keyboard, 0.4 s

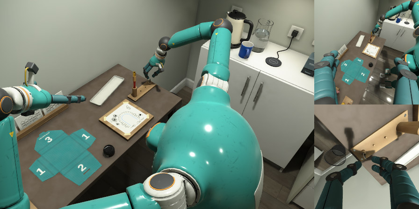R 8 924 1168, -30 95 8, -89 -24 -40, 23, tips 0 -20 145, 12 19 147, -12 19 147. L -259 499 534, 17 59 79, 97 3 -23, 126, tips 0 75 145, 12 -74 147, -12 -74 147. Base. Camera 999, 3 70 71, 100 -5 0

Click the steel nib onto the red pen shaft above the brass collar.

R> a1 f25 e1 x14 thumb 0 7 0 index 0 -7 0 middle 0 -7 0
